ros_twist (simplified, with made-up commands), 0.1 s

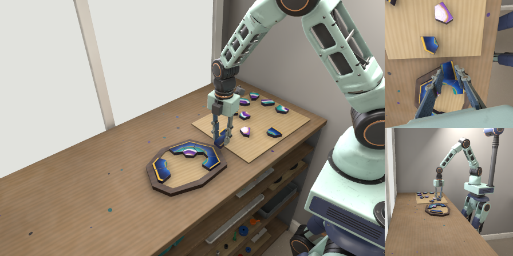R 465 -10 79, 0 0 -100, -100 -1 0, 35. Base. Camera 41 708 754, 49 -63 -61, -79 -61 -1

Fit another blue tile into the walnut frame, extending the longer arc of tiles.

twist: {linear: {x: -0.010, y: 0.260, z: 0.001}, angular: {x: -0.05, y: 0.00, z: -0.35}}
gripper: {position: 0.029}
cmd_vel: {linear: {x: 0.000, y: 0.000}, angular: {z: 0.00}}
